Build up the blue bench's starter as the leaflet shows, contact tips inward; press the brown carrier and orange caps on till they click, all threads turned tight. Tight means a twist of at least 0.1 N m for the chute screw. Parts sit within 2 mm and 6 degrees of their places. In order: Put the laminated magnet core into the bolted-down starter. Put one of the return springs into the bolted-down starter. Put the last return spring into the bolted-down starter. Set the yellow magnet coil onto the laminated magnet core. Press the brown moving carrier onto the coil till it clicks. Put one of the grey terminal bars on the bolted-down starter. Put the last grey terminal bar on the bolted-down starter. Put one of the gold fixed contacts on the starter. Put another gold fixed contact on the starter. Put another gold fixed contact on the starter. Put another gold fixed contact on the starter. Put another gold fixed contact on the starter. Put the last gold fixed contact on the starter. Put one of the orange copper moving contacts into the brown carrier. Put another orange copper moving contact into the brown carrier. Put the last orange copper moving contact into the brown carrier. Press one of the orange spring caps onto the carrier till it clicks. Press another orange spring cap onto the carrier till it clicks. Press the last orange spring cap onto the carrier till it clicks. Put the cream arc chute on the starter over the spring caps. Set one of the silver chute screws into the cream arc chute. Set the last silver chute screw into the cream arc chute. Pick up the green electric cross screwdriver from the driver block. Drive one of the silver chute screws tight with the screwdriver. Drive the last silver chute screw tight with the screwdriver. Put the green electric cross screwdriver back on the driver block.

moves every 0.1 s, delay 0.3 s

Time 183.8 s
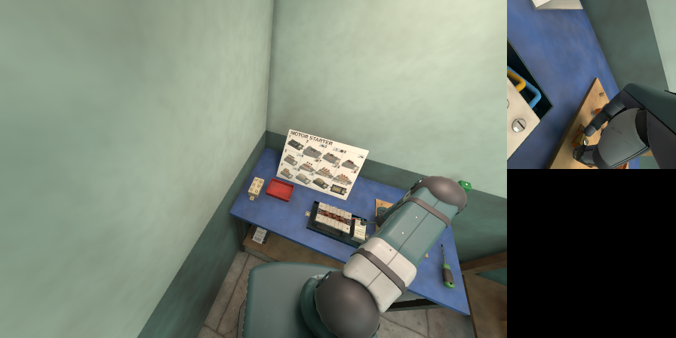C551 R663731351537592486542497591007t515531625i515562626m506544574e611599312

Rt500505499i501495499
Rt501507498i501496498m500500498
Rm500500497
Rt501506499
Rm500500498
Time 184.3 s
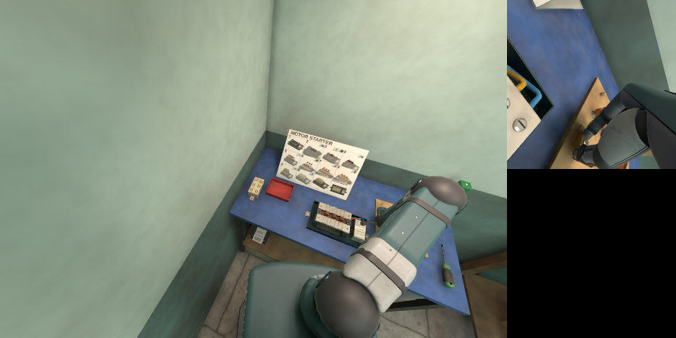C551 R663731351537592486542497591005t515531625i516557627m506544574e611599312

hold
R501500500501503502500
R501500500503507506500
R502500500505510508500
R502500499506512509500
R502500499506512509500
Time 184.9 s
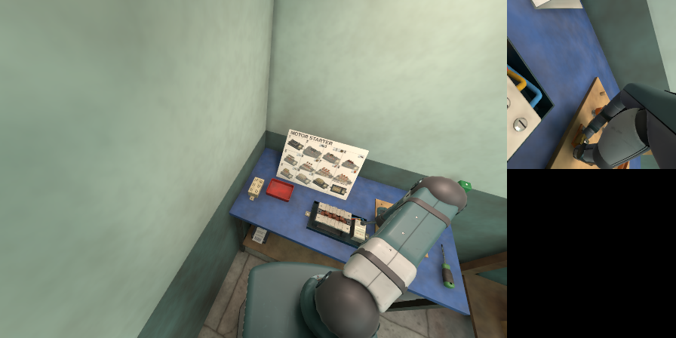C551 R663731351535592486543497590004t515532625i516558626m507544571e611599311

R502500500506512508500
R502500500505510506500
R501500500502505503500
hold
R500500500500500500500
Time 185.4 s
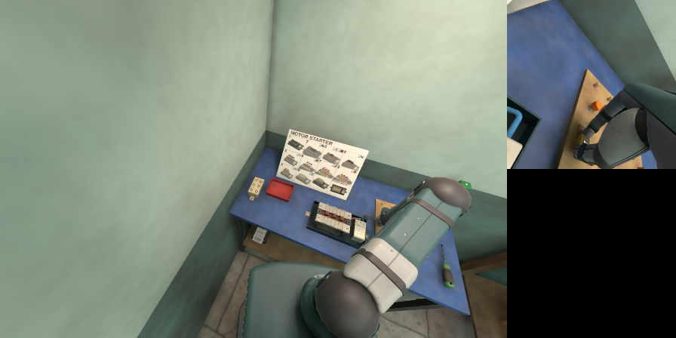C551 R663731351518598491562496578004t514532625i516558626m507544571e612598310

hold
Rt501503499i500497499
Rt500501500i500499500
Rt500498500i500502500
Rt500496500i500504500
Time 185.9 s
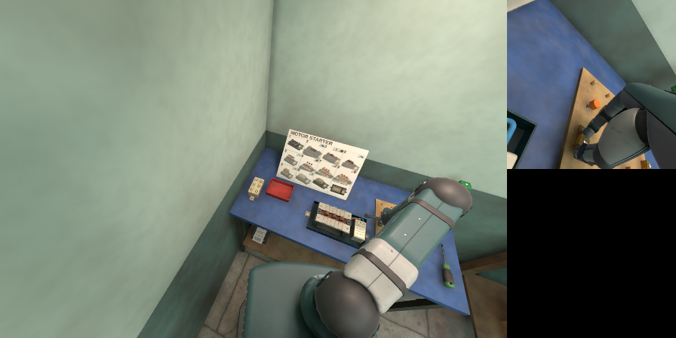C551 R664731351515599492566496575004t514532625i516558626m507544571e612598310

Rt500494500i499508500m500500501
Rt500497499i499508499m500500502
Rt501500499i499506499
Rm500500502
Ri500501500
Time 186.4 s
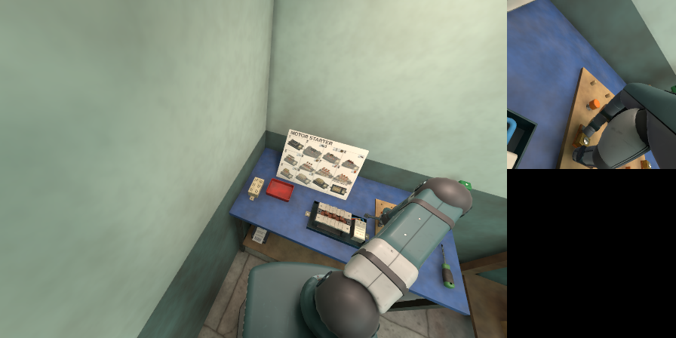C551 R664731351515599492566496575010t514528625i516562626m507544571e612598310

Rt500501500i500499500
hold
Ri500498500m500500501
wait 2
R500499500
hold
R501499502499499499500
R502500503499498499500
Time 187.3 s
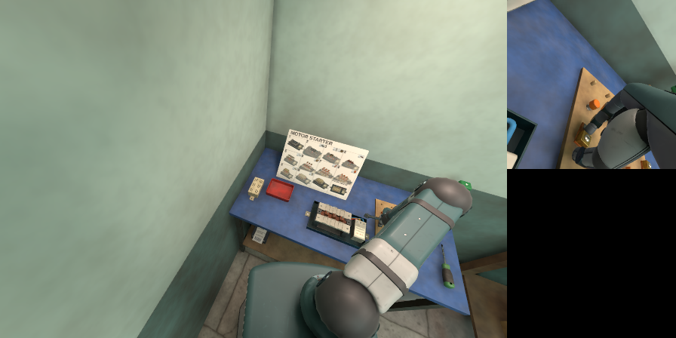C551 R664731351515599492566496575011t515529624i515565625m507544574e612598310

R501501502
R500501501
hold
hold
R500501500t500504500i500497500
